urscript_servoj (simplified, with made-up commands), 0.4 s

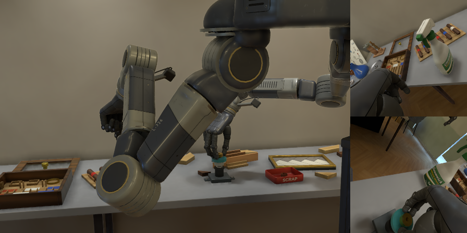R joints 42 64 -81 70 97 -75 -72, 508 -142 92, 0 0 -100, -5 100 0, 27, tips 15 26 124, 24 68 126, 6 68 125, -10 41 66, -22 40 59. L joints 67 47 -61 125 40 -100 26, 428 259 224, 0 0 -100, -100 0 0, 31, tips 15 -15 124, 15 -78 125, 7 -44 74, -10 -40 66, -21 -39 60. Torso joints 564. Base. Camera -469 762 487, 79 -58 -20, -60 -80 -3
right: servoj([0.7335, 1.1096, -1.4133, 1.2270, 1.6901, -1.3125, -1.2508])
right: rq_move(184)
right: set_thumb([0.015, 0.026, 0.124])
right: set_index([0.024, 0.068, 0.126])
right: set_middle([0.006, 0.068, 0.125])
right: set_ring([-0.010, 0.041, 0.066])
right: set_little([-0.022, 0.040, 0.059])
left: servoj([1.1629, 0.8184, -1.0715, 2.1859, 0.6985, -1.7529, 0.4497])
left: rq_move(173)
left: set_thumb([0.015, -0.015, 0.124])
left: set_index([0.015, -0.078, 0.125])
left: set_middle([0.007, -0.044, 0.074])
left: set_ring([-0.010, -0.040, 0.066])
left: set_little([-0.021, -0.039, 0.060])
set_torso([0.564])
set_base([0.000, 0.000, 0.0000])

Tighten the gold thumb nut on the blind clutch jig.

right: servoj([0.3903, 1.2422, -1.4290, 0.7936, 1.8095, -1.7383, -2.0363])
right: set_thumb([0.014, 0.026, 0.124])
right: set_index([0.024, 0.067, 0.126])
right: set_middle([0.006, 0.067, 0.125])
right: set_little([-0.021, 0.039, 0.059])
left: servoj([1.1655, 0.8159, -1.0733, 2.1877, 0.6974, -1.7523, 0.4485])
left: set_thumb([0.015, -0.014, 0.124])
left: set_little([-0.021, -0.039, 0.059])
set_base([0.000, 0.000, -0.0002])
